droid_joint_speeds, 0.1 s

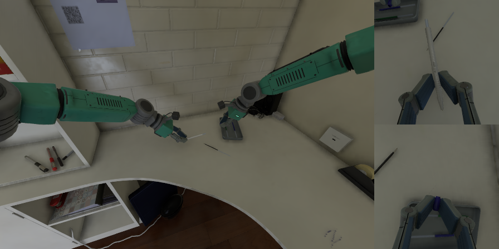R joints 123 33 27 94 -49 -24 133, 614 -294 77, 33 28 -90, 92 -33 23, 10. L joints 100 4 51 69 -9 -35 98, 564 -93 63, -8 -71 -70, -99 11 0, 9. Torso joints 203. Base. Camera 129 -20 498, 76 -15 -63, -20 -98 0

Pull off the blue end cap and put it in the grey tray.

[-0.47, 0.22, 0.43, -0.79, 0.55, -0.59, -0.32, 1.00, 0.00, 0.01, 0.00, 0.01, 0.00, 0.00, 0.00, 1.00, 0.000, 0.000, 0.000, 0.00]
